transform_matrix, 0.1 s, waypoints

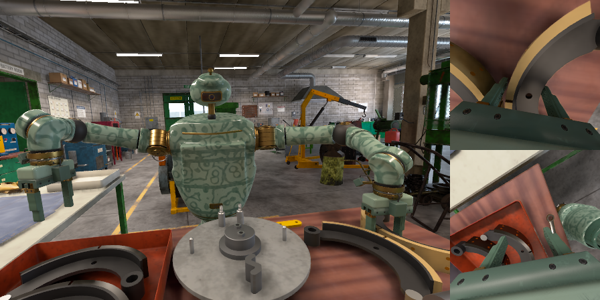R 510 -413 153, -1 -1 -100, -99 14 1, 74. L 517 476 20, -1 0 -100, -3 100 0, 70. Base. Camera 1040 13 358, -99 4 -14, 5 100 -4
right matrix: -0.142 -0.990 -0.007 0.510 -0.990 0.142 -0.008 -0.413 0.009 0.005 -1.000 0.153; gripper: 0.074
left matrix: -1.000 -0.027 -0.013 0.517 -0.027 1.000 0.000 0.476 0.013 0.000 -1.000 0.020; gripper: 0.070
base: 0.000 0.000 0.000

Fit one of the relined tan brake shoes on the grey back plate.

right matrix: -0.142 -0.990 0.007 0.510 -0.990 0.142 -0.015 -0.413 0.014 -0.009 -1.000 0.153
left matrix: -1.000 -0.027 -0.010 0.517 -0.027 1.000 0.000 0.473 0.010 0.001 -1.000 0.018; gripper: 0.017
